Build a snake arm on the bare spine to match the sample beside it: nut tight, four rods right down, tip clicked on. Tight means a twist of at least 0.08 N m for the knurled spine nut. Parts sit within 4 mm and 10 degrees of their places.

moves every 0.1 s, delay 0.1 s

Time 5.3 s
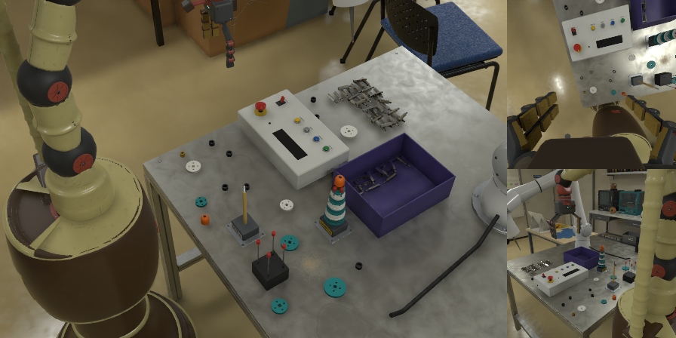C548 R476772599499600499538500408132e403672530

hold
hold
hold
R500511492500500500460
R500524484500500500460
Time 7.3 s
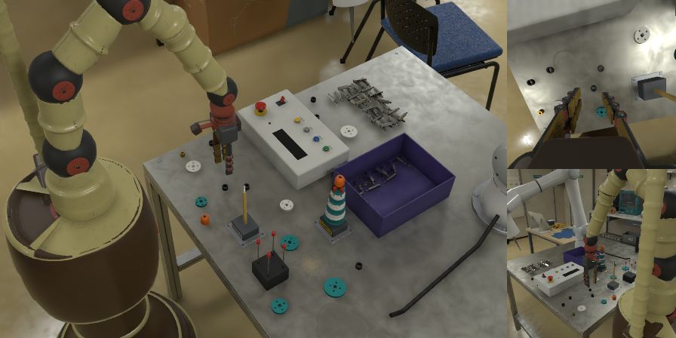C548 R477851566499600500538500407045e430689539

R500530497
R500515499
hold
hold
hold
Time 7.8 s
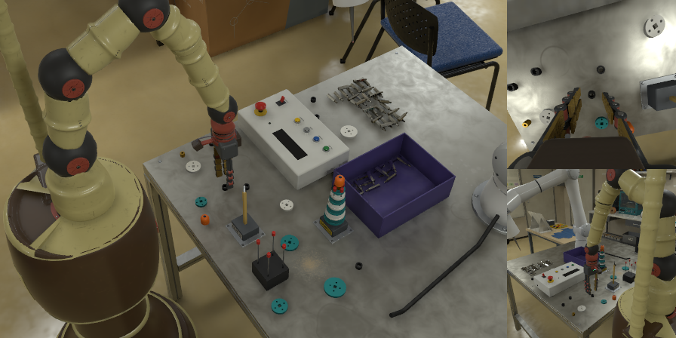C548 R477862565499600499538500408045e439697543

hold
hold
R500498498
R500497498
hold
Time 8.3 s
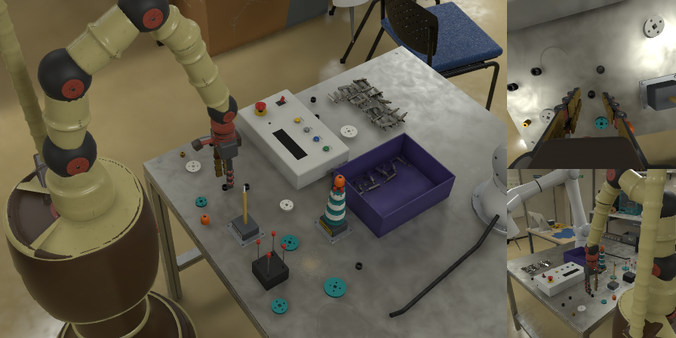C548 R477862564500600500538500408045e439697543

hold
R499499499
R499502499
R498506498
R498509498
R498510499
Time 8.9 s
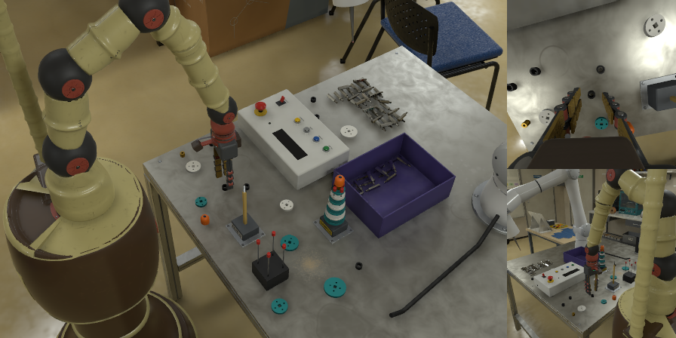C548 R477863564499600499538500408045e439698543

R499509499501500500468
R499509498
R500506498
R499502499
hold
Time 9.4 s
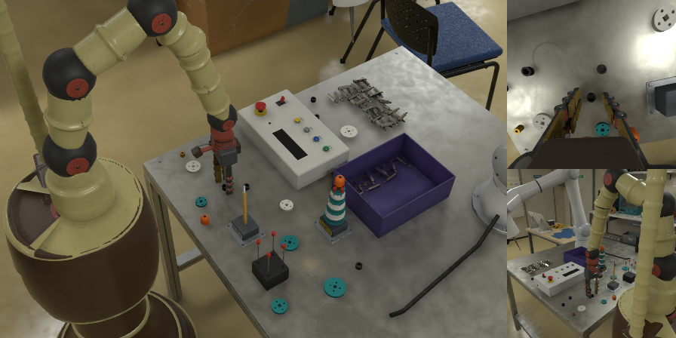C548 R476869564499600500538500408045e443702545

hold
hold
hold
hold
R500485499
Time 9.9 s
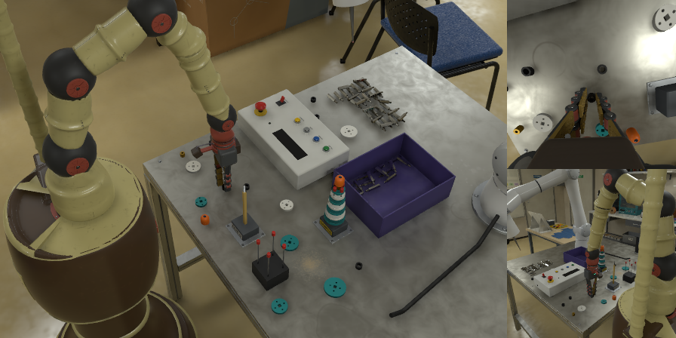C548 R476869564499600500538500408018e443702545

R500469498500500500494
R501456496
R501452492
R504450489
R505451485
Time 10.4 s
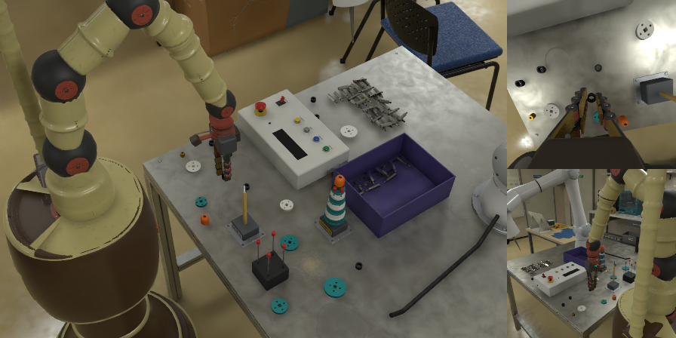C548 R477853563500600501538501408018e432691539

R508453481
R509455476
R511459470
R512463465
R514468461
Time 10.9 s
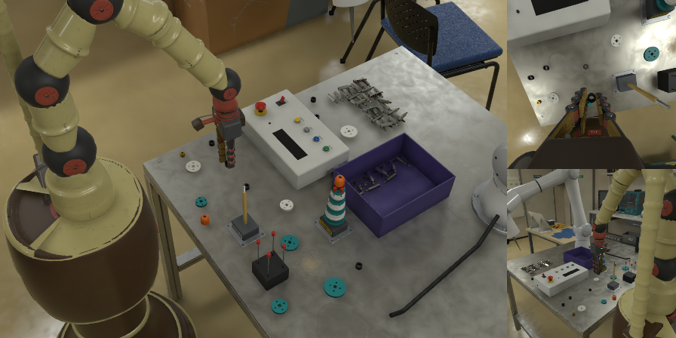C548 R481829552500600501538501408018e417680526

R516471459
R516473458
R516475458
R513484463
R510494471
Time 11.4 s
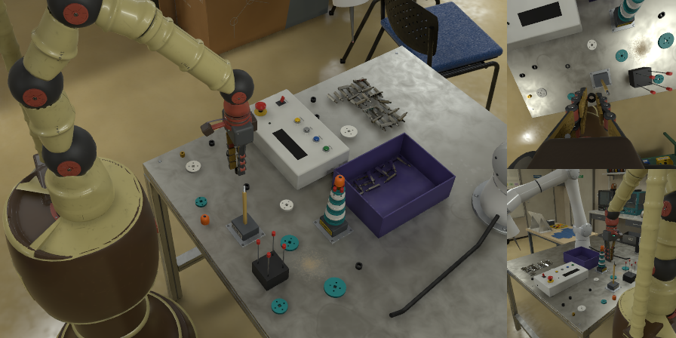C548 R489814531499600502538502408018e411676518

R505500484
hold
hold
hold
hold
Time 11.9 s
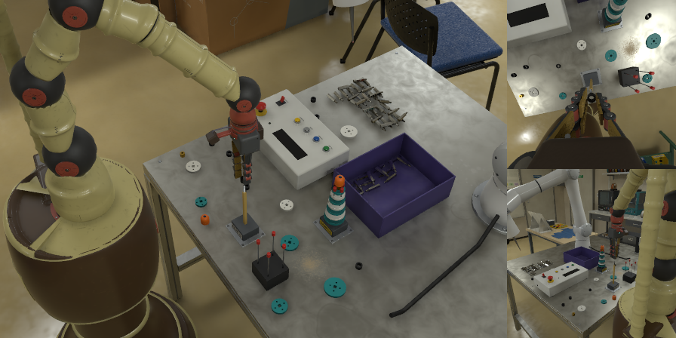C548 R492813524499600500538501408018e412676517

hold
R500502499
R500506500
R500508501
R500509501
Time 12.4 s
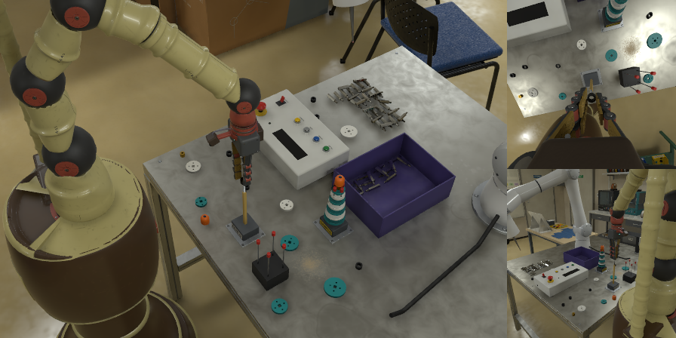C548 R492815524499600500538501408018e413676517

R499511500
R498514499
R499518499500499499500
R499521499499499500500
R500527500498500505500
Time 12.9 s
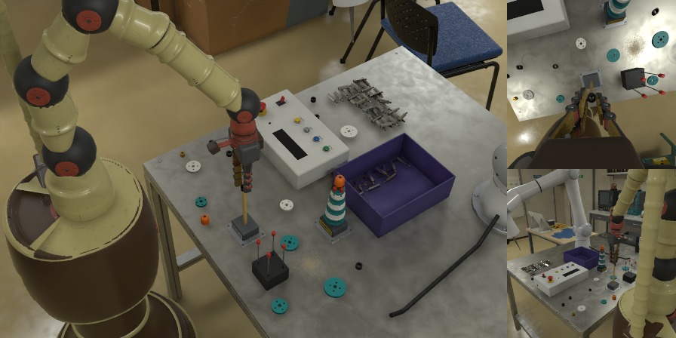C548 R492824524499600500539500408018e418679517

R501533500496500509500
R502539500495500512500
R501540500495500511500
R501540500496500508500
R500539500497500504500
